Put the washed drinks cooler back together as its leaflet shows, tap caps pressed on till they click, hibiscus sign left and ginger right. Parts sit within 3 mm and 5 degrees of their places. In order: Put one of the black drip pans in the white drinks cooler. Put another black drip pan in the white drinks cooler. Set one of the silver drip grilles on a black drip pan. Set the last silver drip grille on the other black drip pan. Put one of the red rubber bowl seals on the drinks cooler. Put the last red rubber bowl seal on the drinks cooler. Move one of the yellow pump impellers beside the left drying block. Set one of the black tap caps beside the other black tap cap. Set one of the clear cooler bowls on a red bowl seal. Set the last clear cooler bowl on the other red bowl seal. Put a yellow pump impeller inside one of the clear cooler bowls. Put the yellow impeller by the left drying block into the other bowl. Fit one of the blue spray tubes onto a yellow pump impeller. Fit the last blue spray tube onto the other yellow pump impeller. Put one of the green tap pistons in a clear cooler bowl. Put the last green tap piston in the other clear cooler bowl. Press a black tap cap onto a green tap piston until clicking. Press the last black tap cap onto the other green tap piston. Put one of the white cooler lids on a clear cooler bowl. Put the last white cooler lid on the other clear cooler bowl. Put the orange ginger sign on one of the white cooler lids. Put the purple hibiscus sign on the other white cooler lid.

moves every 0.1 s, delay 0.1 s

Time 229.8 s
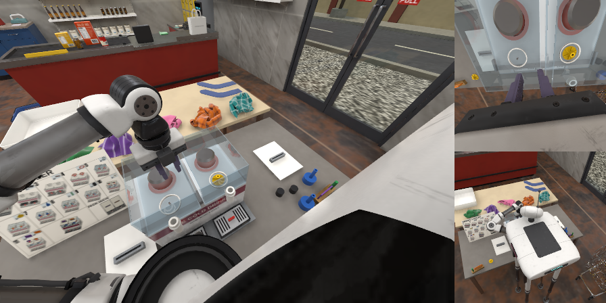C548 R460592312500600500577500564030e405552243

B471500500
B457500500
B446500500
B440500500
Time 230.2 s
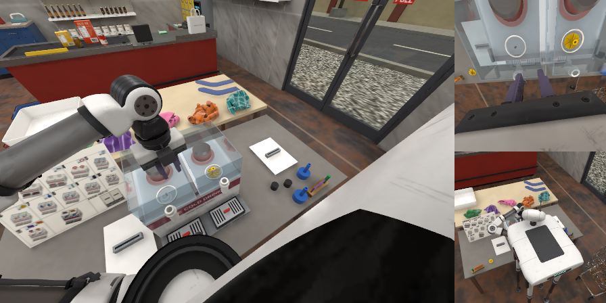C548 R460592312500600500577500564030e404552245

B439500500
B442500500
B449500500
B460501500
